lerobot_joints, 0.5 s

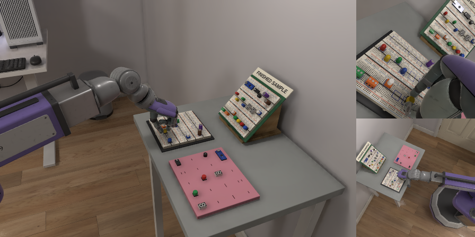R joints -35 96 67 -12 -61 20, 598 359 840, 0 0 -100, 96 30 0, 0, tips 16 36 122, 16 60 122, 6 34 79, -8 31 72, -18 31 63. Torso joints 480. Camera 597 -387 1379, 5 83 -56, 100 -7 -1
{"j1.pos": -34.8, "j2.pos": 96.4, "j3.pos": 66.9, "j4.pos": -11.8, "j5.pos": -61.3, "j6.pos": 20.0, "grip.pos": 0, "thumb_x.pos": 15.5, "thumb_y.pos": 36.1, "thumb_z.pos": 122.1, "index_x.pos": 16.0, "index_y.pos": 60.2, "index_z.pos": 121.9, "middle_x.pos": 6.5, "middle_y.pos": 33.6, "middle_z.pos": 79.2, "ring_x.pos": -8.4, "ring_y.pos": 30.5, "ring_z.pos": 71.6, "little_x.pos": -17.5, "little_y.pos": 30.8, "little_z.pos": 63.5, "t1.pos": 480.0}

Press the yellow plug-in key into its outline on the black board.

{"j1.pos": -34.7, "j2.pos": 95.8, "j3.pos": 66.6, "j4.pos": -11.9, "j5.pos": -60.6, "j6.pos": 20.1, "grip.pos": 0, "thumb_x.pos": 15.3, "thumb_y.pos": 39.6, "thumb_z.pos": 120.8, "index_x.pos": 16.1, "index_y.pos": 57.8, "index_z.pos": 121.8, "middle_x.pos": 6.5, "middle_y.pos": 33.6, "middle_z.pos": 79.3, "ring_x.pos": -8.5, "ring_y.pos": 30.6, "ring_z.pos": 70.8, "little_x.pos": -16.9, "little_y.pos": 30.9, "little_z.pos": 63.7, "t1.pos": 480.0}
